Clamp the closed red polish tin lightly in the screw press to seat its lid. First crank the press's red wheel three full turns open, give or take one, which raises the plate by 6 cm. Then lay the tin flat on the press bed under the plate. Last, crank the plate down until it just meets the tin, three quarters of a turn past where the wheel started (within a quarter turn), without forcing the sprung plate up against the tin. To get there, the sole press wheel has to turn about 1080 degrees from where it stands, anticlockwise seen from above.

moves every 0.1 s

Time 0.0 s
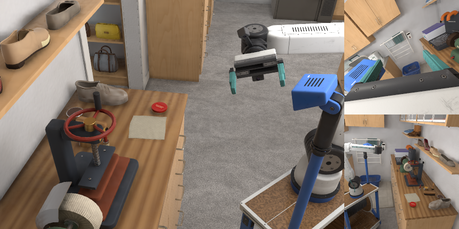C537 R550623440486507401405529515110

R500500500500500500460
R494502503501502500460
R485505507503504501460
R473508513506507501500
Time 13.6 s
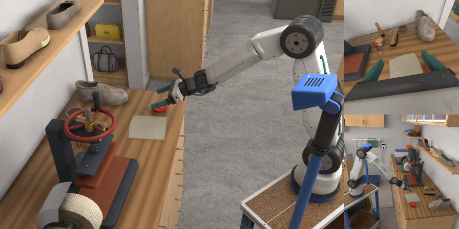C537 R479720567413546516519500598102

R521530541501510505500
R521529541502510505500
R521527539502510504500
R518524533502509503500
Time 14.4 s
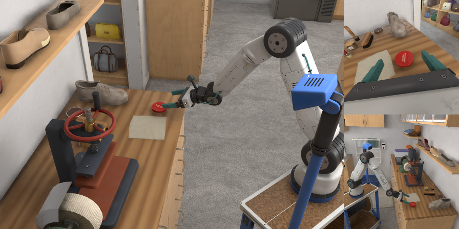C537 R492737591414537535538500593102

hold
hold
hold
R494506502
R487514505
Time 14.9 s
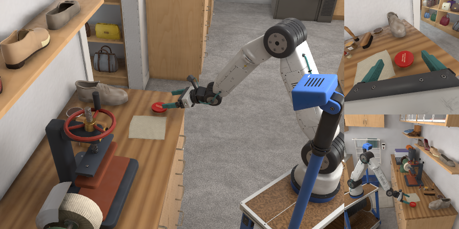C537 R491738591414537536538500592102

R482521507
R480523508
R482521508
R486518507
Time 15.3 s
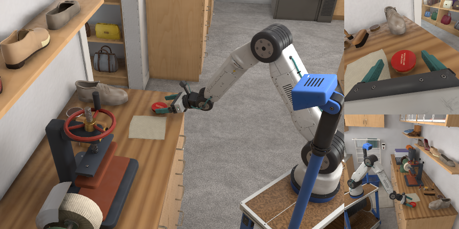C537 R483748594414538535538500592102

R490514505
R493511503500500500460
R496506501500500500460
R498503501500500500460
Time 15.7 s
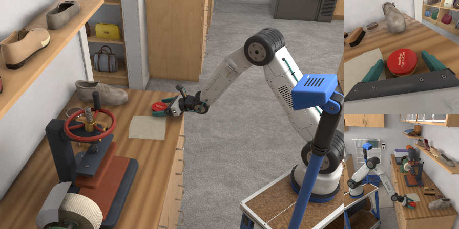C537 R479753596414537535538500592102

hold
hold
R500499499500500500460
R500500499500500500490
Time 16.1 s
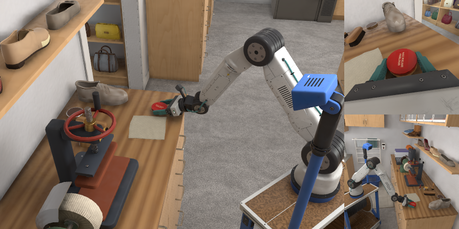C537 R479753596414537535538500592074

R500500500500500500490
R500500500500500500490
hold
hold
R497494492500499500500
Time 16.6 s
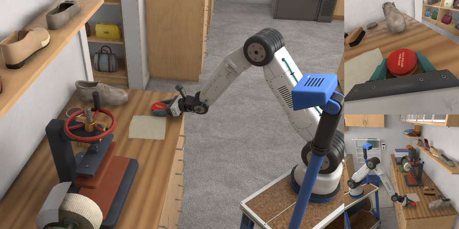C537 R479753596414538535538500593074

R493488482500498500500
R488482470500496500500
R484481460500494500500
R482481452500492500500
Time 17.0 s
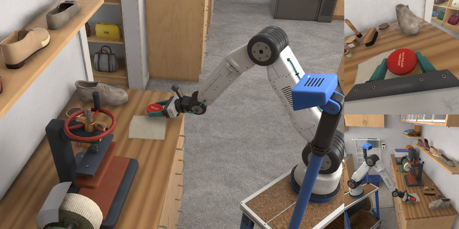C537 R473745581412538529531500595074

R481485449500491500500
R480488449500491500500
R479490448499490501500
R479493447499490501500
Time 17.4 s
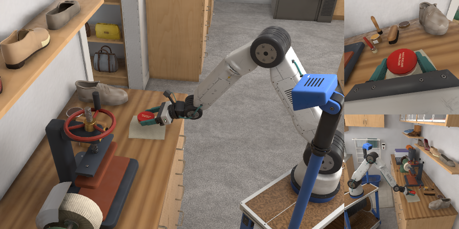C537 R464740558409537516518500598074

R480494447500490500500
R480495447500490500500
R480496447500490500500
R479497447500490500500
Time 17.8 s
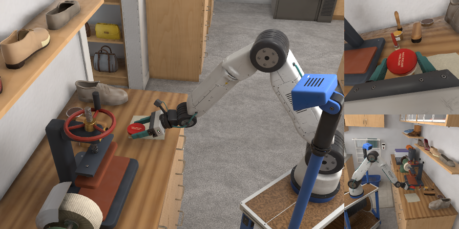C537 R455739534407537503503500600074

R480497447500490500500
R481498447500490500500
R480498446500490500500
R480499447500490500500
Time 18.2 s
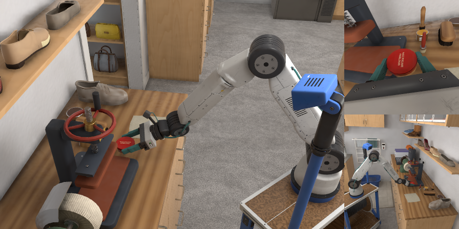C537 R447738511408538489488500599074

R481499448500490500500
R483499452500491500500
R485500458499492500500
R489500470499494501500
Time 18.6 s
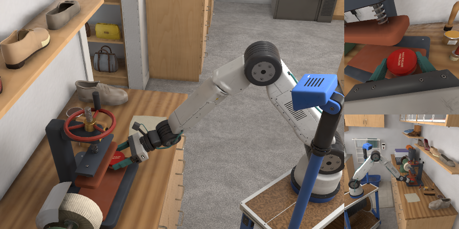C537 R440738491410538477476500597074

R493500481500496501500
R497500490
R499499496
hold
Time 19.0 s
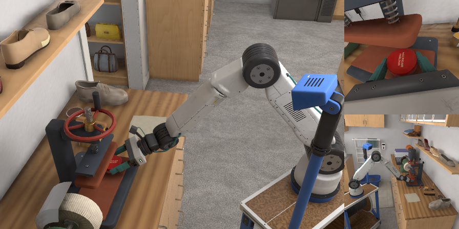C537 R438738487410537475473500596074

R500499500
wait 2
R497501493
R493502486
R489504480
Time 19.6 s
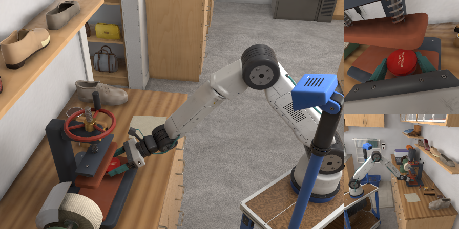C537 R437738484410537475473500596074

R488505477
R487506475
R488504477
R492505482
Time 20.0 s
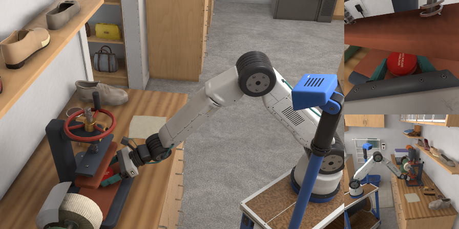C537 R431741473410537476474500596074

R495505489
R497505495
R498506498500500500519
R500504499
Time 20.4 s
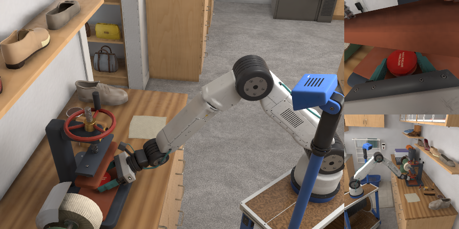C537 R429743470410537475473500596074

R500503499
hold
hold
hold
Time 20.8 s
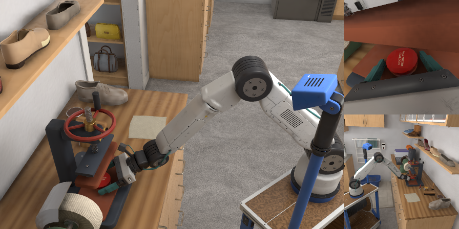C537 R429744470410537475473500596093

hold
hold
R508495503
R516491507500500499500
R521487513
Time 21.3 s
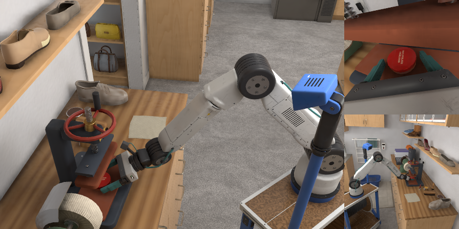C537 R433742471411538475474500596093

R523485518501499498500
R524481526501498497500
R523479533501498495500
R521475535501498494500
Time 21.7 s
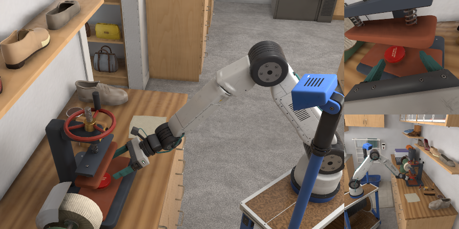C537 R443734483413542474472500596093

R517468532502498495500
R514462526502498495500
R511456519501498495460
R509453513501498496460
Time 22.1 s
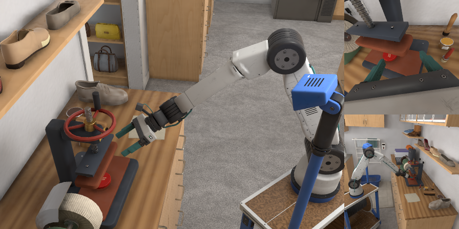C537 R449718494417549472469500595093

R508451509501498497460
R507451506501498497500
R505450503501498497481
R502450501502498496500
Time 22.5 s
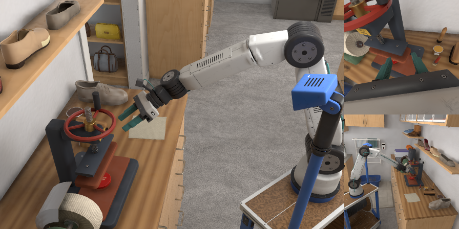C537 R452696497420553471466500594053

R499451500502498495500
R495452497502499493500
R492454495503499492500
R489460493503499492500
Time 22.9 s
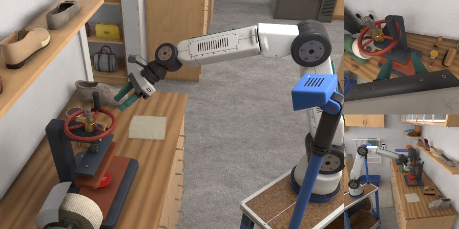C537 R450674496426561471464500593050

R488468493503500492500
R489478493502501494500
R492487495502501496500
R496493497501500498500
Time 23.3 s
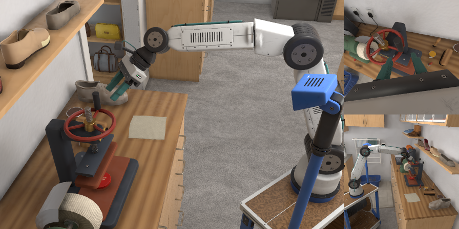C537 R446664493432569474464500593050

R499497499500500499500
R499499500
hold
hold
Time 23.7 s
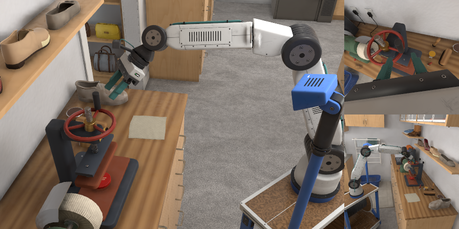C537 R445663493433570474464500593050

hold
R492503496
R483506493
R475509491
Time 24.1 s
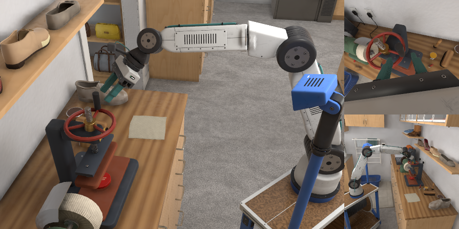C537 R440665491433570474464500593050

R473508490
R478508492
R486504494500500500469
R492502497
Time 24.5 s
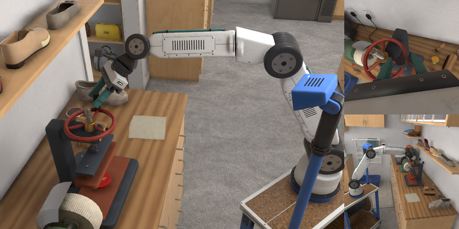C537 R432668488433570474464500593050

R495501498
hold
hold
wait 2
R512499498
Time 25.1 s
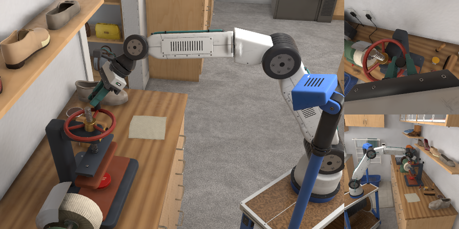C537 R431668488433570474464500593022

R525499493
R538499481
R542499469
R532499454
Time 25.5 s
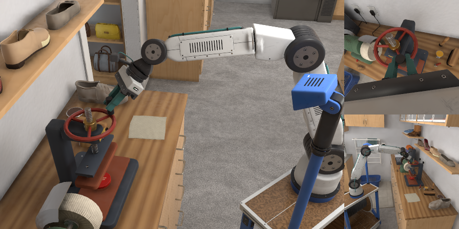C537 R447668479433570475465500594022

R516499446
R496499444
R479499448
R463500458
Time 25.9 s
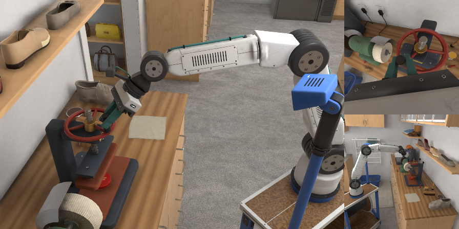C537 R443667457433570475465500594022

R453500470
R445500485
R443500500
R446500516
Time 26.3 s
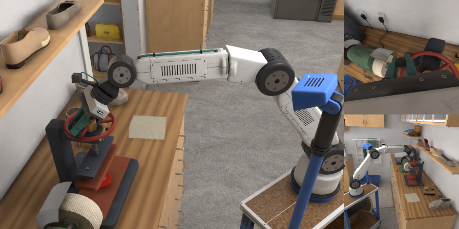C537 R421667452434570475465500594021

R451500528
R463500542
R478500551
R498500556
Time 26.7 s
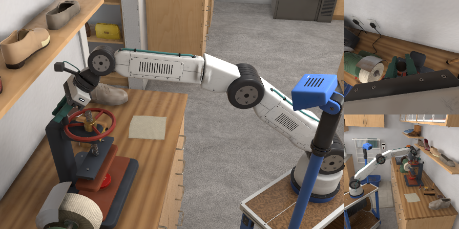C537 R407667470433570475465500594021

R516500555
R534499545
R546499535
R555499519
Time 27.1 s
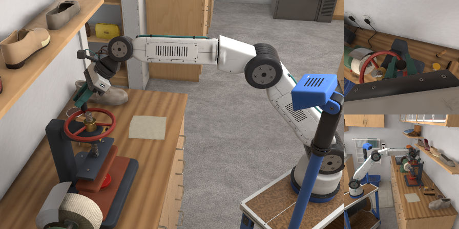C537 R422668487433570475465500594022

R558499505
R557499489
R552499476
R542499462
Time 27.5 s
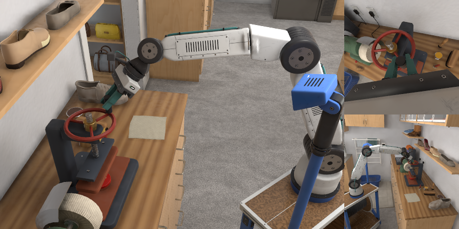C537 R444668481433570475465500594022

R528499452
R508499446
R489499445
R471499452
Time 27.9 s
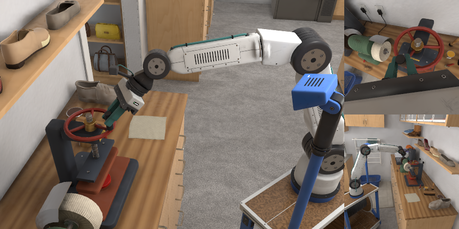C537 R445667459433570475465500594022

R458500463
R448500478
R444500492
R444500508
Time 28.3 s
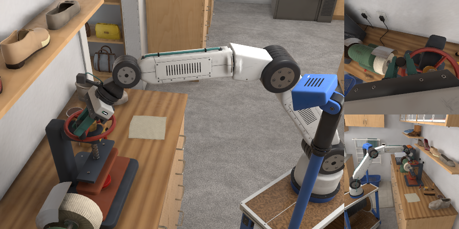C537 R424667451434570475465500594021

R447500521
R456500535
R469500546
R488500553
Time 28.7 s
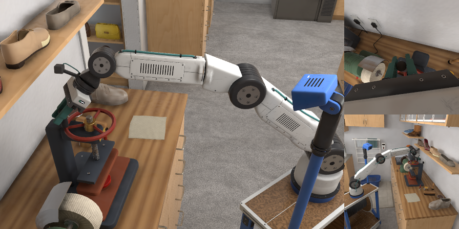C537 R408667466433570475465500594021

R506500556
R525500550
R540499542
R551499527
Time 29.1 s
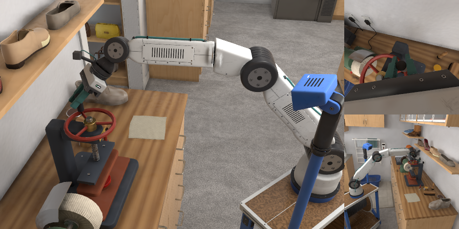C537 R419668486433570475465500594022

R556499513
R558499497
R555499483
R547499468
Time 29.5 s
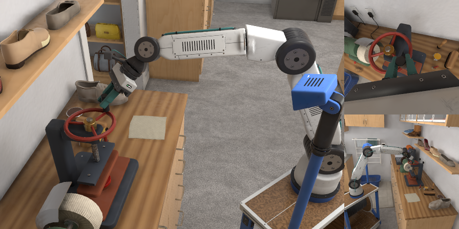C537 R442668483433570475465500594022

R536499457
R518499447
R500499444
R480499448
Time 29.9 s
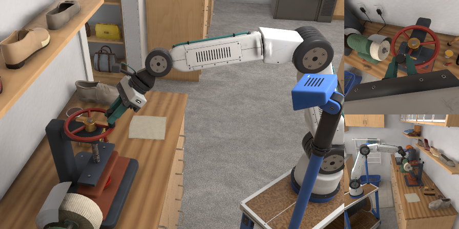C537 R447667462433570475465500594022

R465500456
R452500470
R445500484
R443500500
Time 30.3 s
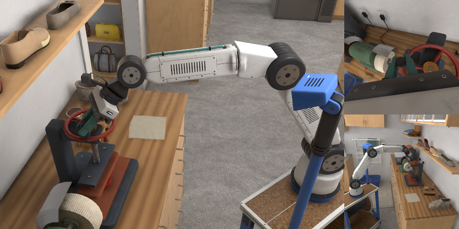C537 R427667451434570475465500593022

R445500513
R451500528
R461500540
R478500551
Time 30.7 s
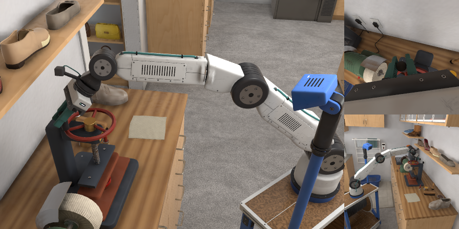C537 R408667463434570475465500593022

R496500557
R516500555
R532499547
R545499534
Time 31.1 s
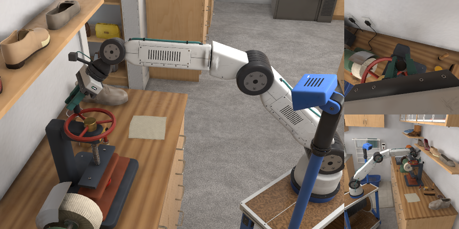C537 R416668484433570475465500594022

R553499521
R558499506
R558499492
R553499477
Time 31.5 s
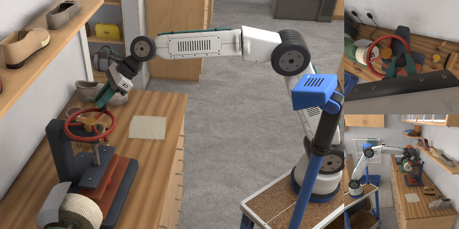C537 R439668485433570475465500594021

R544499465
R529499453
R511499446
R490499445
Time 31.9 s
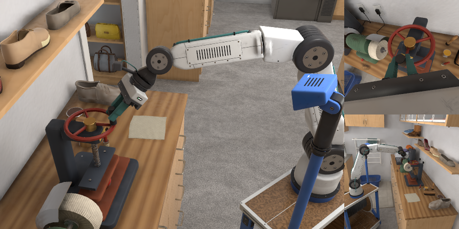C537 R448668465433570475465500594022

R474499451
R459499462
R449500475
R444500491
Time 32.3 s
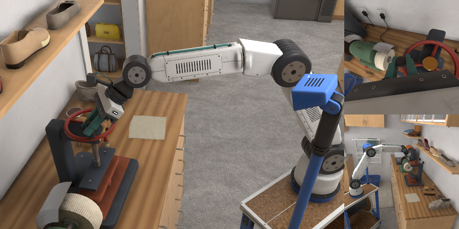C537 R430667451434570475465500594022

R443500505
R447500520
R454500532
R469500543
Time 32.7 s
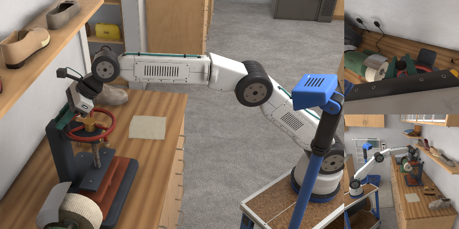C537 R410667460434570475465500593022

R484500547
R498500542
R505500531
R505500517
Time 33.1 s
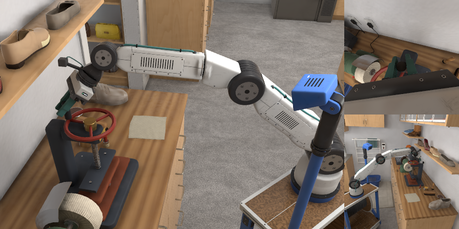C537 R409668475433570475465500594022

hold
hold
R501500503500499500518
hold
hold
